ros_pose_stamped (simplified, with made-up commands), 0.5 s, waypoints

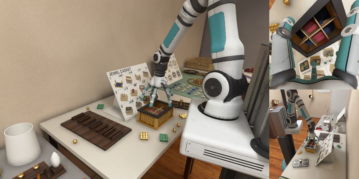R 358 -236 118, 1 0 -100, 95 -31 1, 158, tips 0 -88 147, 112 -37 130, 52 71 146, -52 72 147, -113 -37 129. Base. Camera 144 663 518, 35 -87 -35, -92 -38 5
pose: {position: {x: 0.3581, y: -0.2365, z: 0.1184}, orientation: {x: 0.809, y: 0.588, z: 0.004, w: 0.003}}
gripper: {position: 0.1581}
thumb: {thumb_x: 0.0000, thumb_y: -0.0878, thumb_z: 0.1469}
index: {index_x: 0.1124, index_y: -0.0365, index_z: 0.1296}
middle: {middle_x: 0.0519, middle_y: 0.0710, middle_z: 0.1464}
ring: {ring_x: -0.0519, ring_y: 0.0715, ring_z: 0.1470}
little: {little_x: -0.1127, little_y: -0.0365, little_z: 0.1293}
base: {forward: 0.0000, left: 0.0000, turn_left: 0.000}

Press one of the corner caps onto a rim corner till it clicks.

pose: {position: {x: 0.4175, y: -0.1482, z: 0.1248}, orientation: {x: 0.900, y: 0.436, z: 0.002, w: 0.000}}
gripper: {position: 0.1291}
thumb: {thumb_x: 0.0000, thumb_y: -0.0730, thumb_z: 0.1461}
index: {index_x: 0.1121, index_y: -0.0364, index_z: 0.1299}
middle: {middle_x: 0.0412, middle_y: 0.0568, middle_z: 0.1462}
ring: {ring_x: -0.0422, ring_y: 0.0582, ring_z: 0.1463}
little: {little_x: -0.1126, little_y: -0.0364, little_z: 0.1294}
base: {forward: 0.0000, left: -0.0001, turn_left: 0.000}
